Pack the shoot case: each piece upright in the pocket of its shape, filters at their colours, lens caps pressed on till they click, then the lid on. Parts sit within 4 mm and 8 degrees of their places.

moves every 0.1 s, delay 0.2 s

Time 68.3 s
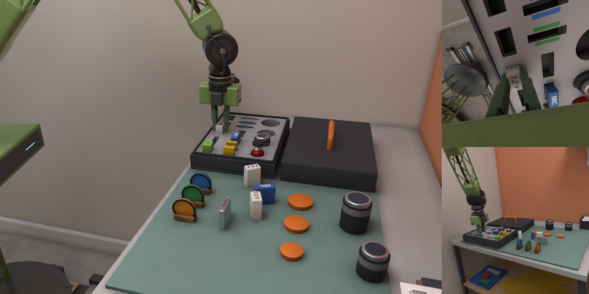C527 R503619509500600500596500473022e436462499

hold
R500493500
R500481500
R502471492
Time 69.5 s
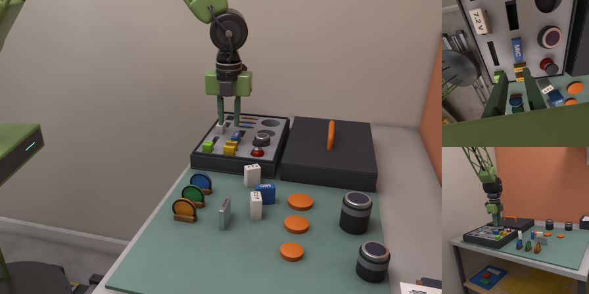C527 R510603477500600501599500484031e430456479

R511500447500495500500
R511501446500495500500
R511501446499495500500
R511503447499494500505
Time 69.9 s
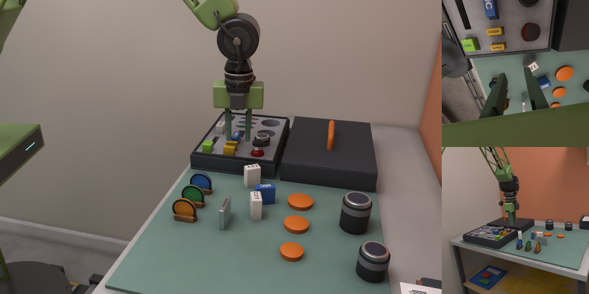C527 R515603454500600501600500491033e433459466

R511506447500495500500
R510512450500495500500
R509518456499496500500
R507520467499497499500
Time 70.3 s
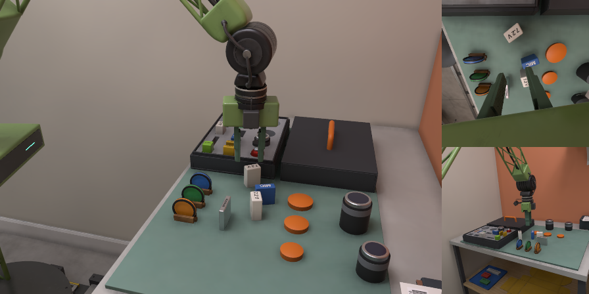C527 R520606431499600501600501499038e437465452

R504521480500498499500
R502517492
R501511498
R500505499499500500500
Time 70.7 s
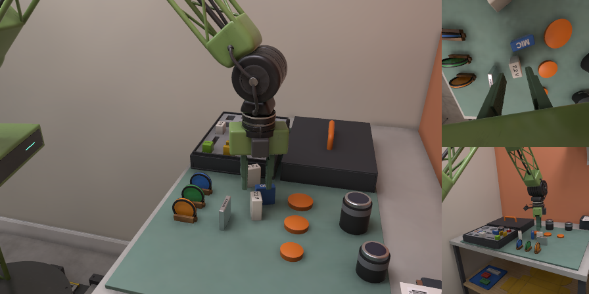C527 R522614421500600501600500503038e442471446

hold
hold
hold
R500504501
R500509501500501500500
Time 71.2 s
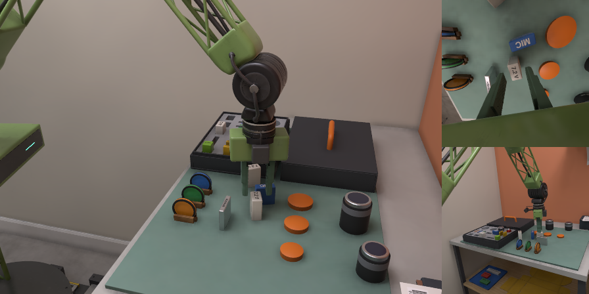C527 R522616421500600500600500503038e442472446

R500513501
R500514501
R500513500
R500510500
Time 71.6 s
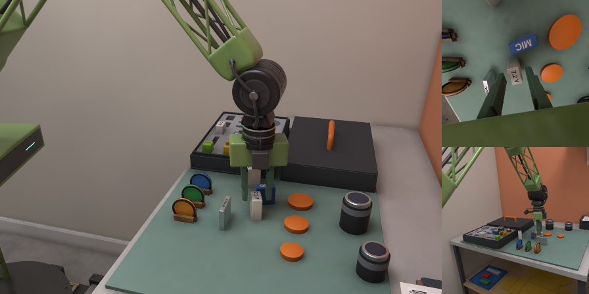C527 R522620422500600500600500502038e445474445

hold
R500501500
R500500500500500500462
hold
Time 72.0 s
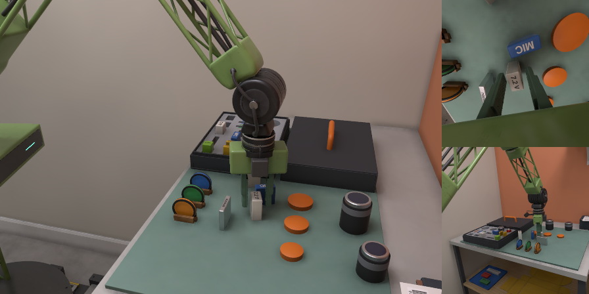C527 R522623422500600500600500502038e446476445

hold
hold
hold
hold
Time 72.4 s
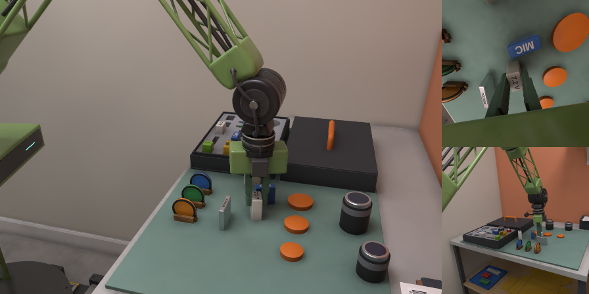C527 R522623422500600500600500502021e446476445

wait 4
R499500499
hold
hold
hold
R500491500
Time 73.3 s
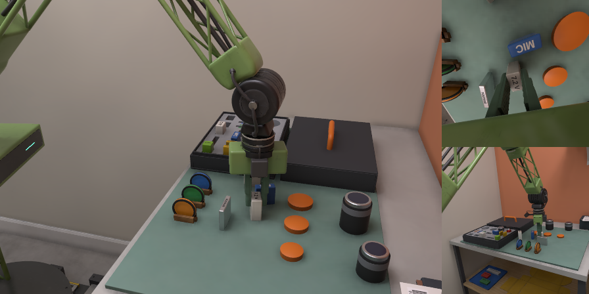C527 R522623421500600500600500502021e446476445

R500481501
R499469505
R499463512500501500500
R497462525500502500500
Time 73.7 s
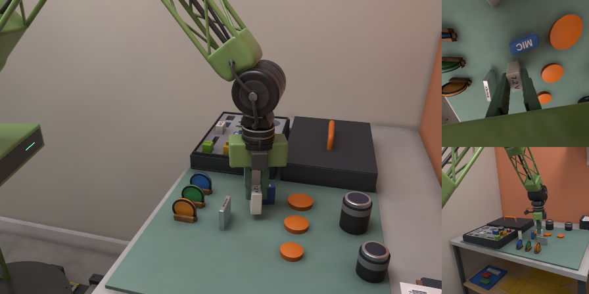C527 R521616422500600500600500502021e442471446

R495466537500503500500
R494476545500504500500
R493485549500504500500
R493492551500504501500
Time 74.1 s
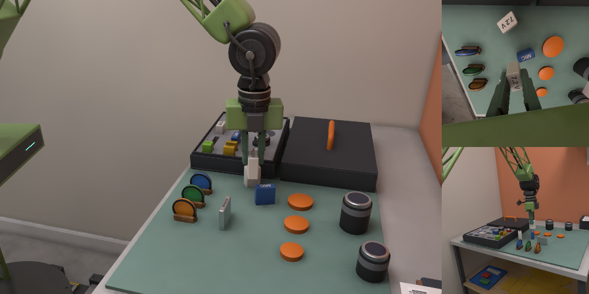C527 R519601437501600500600499497021e434462456

R493496552501504501500
R493498552501504500500
R493500552500504500500
R493500552500504500500
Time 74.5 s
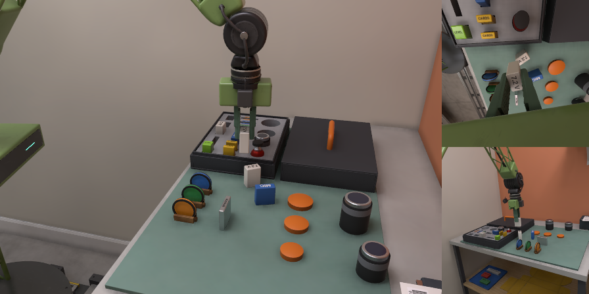C527 R516599459500600500600500491021e431458469

R493500552501505500500
R492499552501505500500
R493499553500504500500
R493500553500504500500
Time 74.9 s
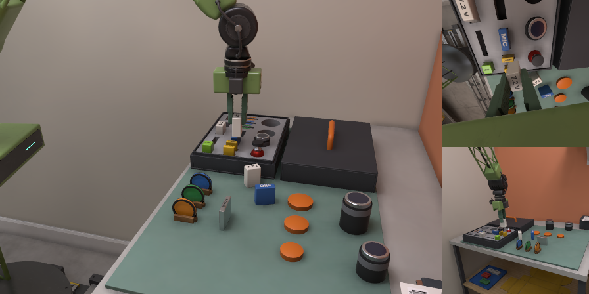C527 R513599482500600500599500484021e429456482

R493502552501504500500
R492504551501504500500
R493506550500504500500
R494510546500504500500
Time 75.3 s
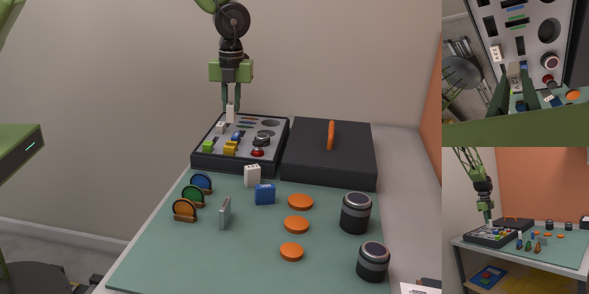C527 R509600504500600500598500478021e428455494

R495515539501503501500
R496517526501502501500
R498516515
R499511506500501500500
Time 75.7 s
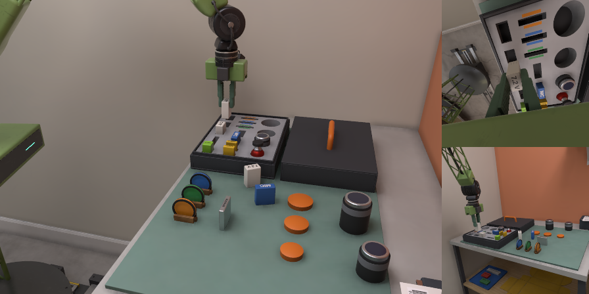C527 R507606521500600500596500474021e430458504

R500507502
hold
hold
R500500499
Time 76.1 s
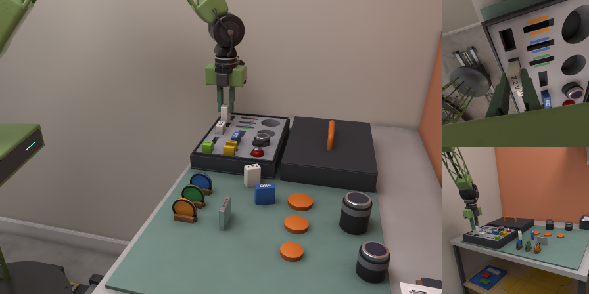C527 R507609523500600500596500473021e432460506

hold
R500500500
hold
R500502501
R500505501
R500507501
